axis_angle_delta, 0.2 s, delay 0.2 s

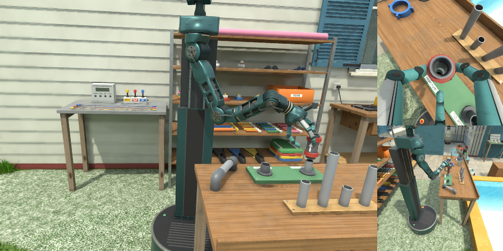R 328 517 176, 31 53 -79, 58 -76 -29, 68, tips 0 -35 152, 35 20 155, -44 26 153. Base. Camera 1332 65 502, -96 -7 -28, -9 100 4

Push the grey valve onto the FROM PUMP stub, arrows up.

position: -0.4 0.2 -2.5; rotation: 0.98 -0.18 0.05 0.1; gripper: 5.3; thumb: 0.0 1.1 -0.3; index: -1.3 -0.8 -0.3; middle: 0.0 0.0 0.0
base: 0.0 0.0 0.0
